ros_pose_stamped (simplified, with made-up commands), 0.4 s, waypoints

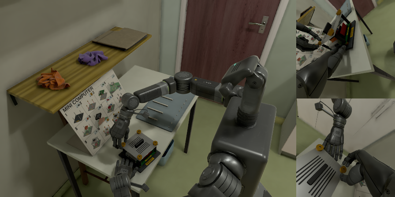R 507 77 99, 0 -1 -100, 4 100 -1, 29, tips 14 25 124, 24 69 125, 6 69 125, -10 40 66, -21 39 60. L 426 194 -10, 20 0 -98, -35 93 -7, 30, tips 55 -104 74, 27 -143 97, 5 -153 102, -18 -145 97, -40 -123 85. Base. Camera 43 653 990, 37 -67 -64, -87 -49 0
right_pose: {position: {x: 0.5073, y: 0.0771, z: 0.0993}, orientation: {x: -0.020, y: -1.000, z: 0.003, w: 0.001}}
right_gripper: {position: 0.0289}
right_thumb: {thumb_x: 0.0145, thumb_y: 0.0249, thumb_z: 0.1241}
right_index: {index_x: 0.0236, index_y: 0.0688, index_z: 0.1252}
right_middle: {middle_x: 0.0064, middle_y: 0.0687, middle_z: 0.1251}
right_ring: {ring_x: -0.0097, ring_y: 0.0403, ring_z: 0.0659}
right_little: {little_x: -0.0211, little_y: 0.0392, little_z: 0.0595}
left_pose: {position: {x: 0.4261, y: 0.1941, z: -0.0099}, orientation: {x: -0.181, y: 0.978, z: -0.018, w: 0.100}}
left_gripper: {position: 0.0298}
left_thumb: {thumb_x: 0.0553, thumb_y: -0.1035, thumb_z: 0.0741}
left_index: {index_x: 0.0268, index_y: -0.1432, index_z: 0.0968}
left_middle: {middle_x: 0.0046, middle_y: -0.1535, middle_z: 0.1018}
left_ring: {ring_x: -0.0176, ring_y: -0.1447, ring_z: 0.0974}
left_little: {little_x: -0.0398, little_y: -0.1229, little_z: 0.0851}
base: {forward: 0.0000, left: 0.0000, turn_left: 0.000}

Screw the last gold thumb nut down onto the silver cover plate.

right_pose: {position: {x: 0.5062, y: 0.0771, z: 0.0977}, orientation: {x: 0.320, y: -0.947, z: 0.003, w: 0.001}}
right_gripper: {position: 0.0207}
right_thumb: {thumb_x: 0.0155, thumb_y: 0.0289, thumb_z: 0.1241}
right_index: {index_x: 0.0236, index_y: 0.0648, index_z: 0.1252}
right_middle: {middle_x: 0.0064, middle_y: 0.0637, middle_z: 0.1251}
right_ring: {ring_x: -0.0097, ring_y: 0.0403, ring_z: 0.0654}
right_little: {little_x: -0.0207, little_y: 0.0392, little_z: 0.0594}
left_pose: {position: {x: 0.4227, y: 0.2001, z: -0.0230}, orientation: {x: -0.177, y: 0.980, z: 0.020, w: 0.088}}
left_gripper: {position: 0.0150}
left_index: {index_x: 0.0287, index_y: -0.1340, index_z: 0.1059}
left_middle: {middle_x: 0.0055, middle_y: -0.1405, middle_z: 0.1138}
left_ring: {ring_x: -0.0175, ring_y: -0.1447, ring_z: 0.0974}
left_little: {little_x: -0.0400, little_y: -0.1223, little_z: 0.0848}
base: {forward: 0.0001, left: 0.0000, turn_left: 0.000}
